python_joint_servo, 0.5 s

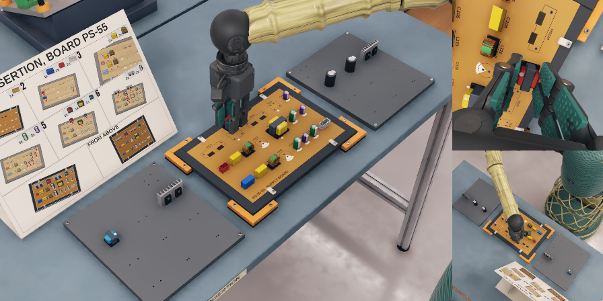R joints 119 21 69 92 -63 -81 -36, 754 35 76, 1 0 -100, 98 17 0, 26. Torso joints 440. Camera -68 724 1102, 53 -44 -72, -63 -77 0
arm.servo_j([2.080, 0.366, 1.206, 1.602, -1.104, -1.409, -0.637])
arm.gripper.move(0.026)
torso.move(0.440)

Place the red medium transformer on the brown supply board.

arm.servo_j([2.080, 0.384, 1.175, 1.627, -1.109, -1.376, -0.556])
arm.gripper.move(0.000)
